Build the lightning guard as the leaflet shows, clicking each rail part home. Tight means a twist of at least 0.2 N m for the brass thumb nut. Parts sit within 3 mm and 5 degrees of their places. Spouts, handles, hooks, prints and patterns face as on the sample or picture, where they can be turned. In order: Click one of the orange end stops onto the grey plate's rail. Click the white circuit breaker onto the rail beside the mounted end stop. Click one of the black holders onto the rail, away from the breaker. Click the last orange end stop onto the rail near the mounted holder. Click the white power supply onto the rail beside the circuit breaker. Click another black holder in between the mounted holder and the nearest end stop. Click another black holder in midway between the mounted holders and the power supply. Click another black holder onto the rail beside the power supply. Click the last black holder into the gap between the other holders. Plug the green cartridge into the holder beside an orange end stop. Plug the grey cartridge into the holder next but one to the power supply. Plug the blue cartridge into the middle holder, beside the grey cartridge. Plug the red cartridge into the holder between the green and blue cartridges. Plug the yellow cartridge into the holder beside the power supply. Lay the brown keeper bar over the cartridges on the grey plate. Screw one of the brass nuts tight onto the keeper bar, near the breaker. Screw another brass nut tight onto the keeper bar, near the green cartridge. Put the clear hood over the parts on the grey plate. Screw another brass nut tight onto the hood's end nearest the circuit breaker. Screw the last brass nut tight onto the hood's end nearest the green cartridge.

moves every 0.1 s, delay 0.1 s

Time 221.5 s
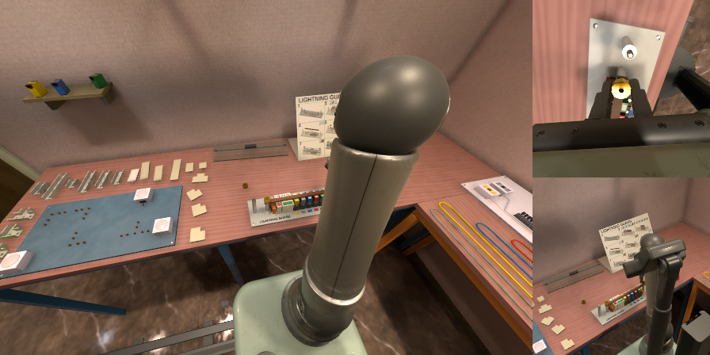C548 R563639360501600500545499411023e529524297 E488549

R500500500500538500500e492501503
R500500500501549500500
R500500500501553500500
R500500500501554500500
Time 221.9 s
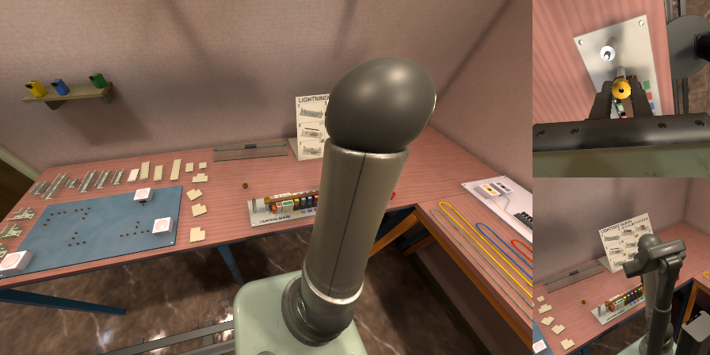C548 R563639359500600500492500400023e527525298 E488549

R500500500500554500500e488502505
R500500500500554500500
R500500500500554499500
R500500500500554499500e485504507
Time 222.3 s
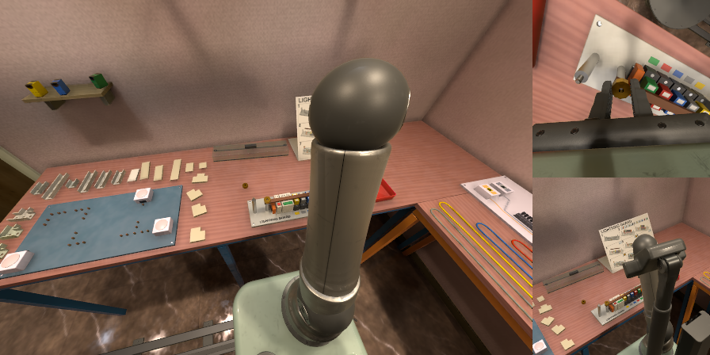C548 R563639359500600500421500438023e522526300 E488549

R500500500500554499500
R500500500500553499500
R501500500500553499500e479508510
R501500500500554499500
